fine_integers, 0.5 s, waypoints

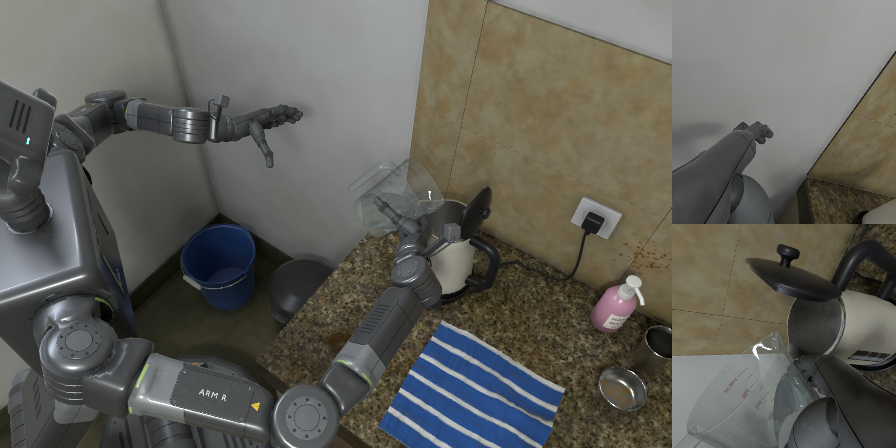R 610 -53 261, -11 99 4, 74 11 -67, 96, tips 14 -12 123, 21 112 120, 4 105 125, -12 104 122, -28 102 104. L 481 218 245, 63 -57 -53, -67 -74 0, 96, tips 15 36 106, 21 -129 107, 4 -130 108, -13 -131 104, -30 -124 85. Camera 227 -681 1139, 23 57 -79, 92 -39 -1
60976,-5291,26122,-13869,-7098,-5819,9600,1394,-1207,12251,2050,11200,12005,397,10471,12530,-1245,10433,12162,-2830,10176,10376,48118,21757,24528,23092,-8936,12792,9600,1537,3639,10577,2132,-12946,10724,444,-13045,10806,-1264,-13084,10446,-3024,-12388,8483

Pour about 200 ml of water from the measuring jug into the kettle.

61271,-5207,26645,-13723,-6158,-5184,9074,1301,1080,12549,1958,9125,12594,449,8795,12619,-1158,9724,12296,-2833,10234,10344,48119,21751,24528,23091,-8947,12808,9600,1603,3639,10571,2137,-13010,10655,447,-13046,10800,-1259,-13099,10436,-3042,-12494,8326
